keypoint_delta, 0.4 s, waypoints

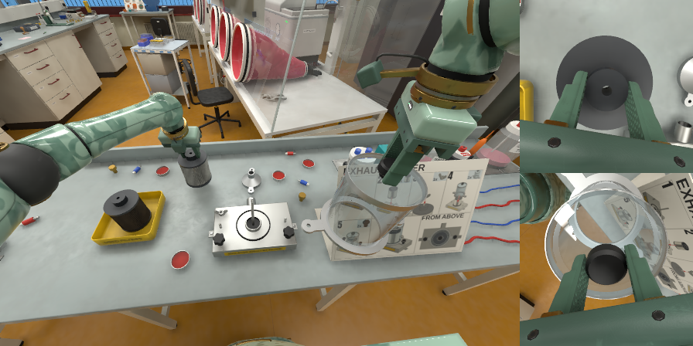R 217 226 229, 0 100 0, 33 0 94, 37. L -239 438 514, 0 96 29, 100 0 0, 39. Base. Camera 618, 0 72 69, 100 0 0

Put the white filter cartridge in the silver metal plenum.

R500498499506501517494501485 L580381424499500490528501505 B500500500
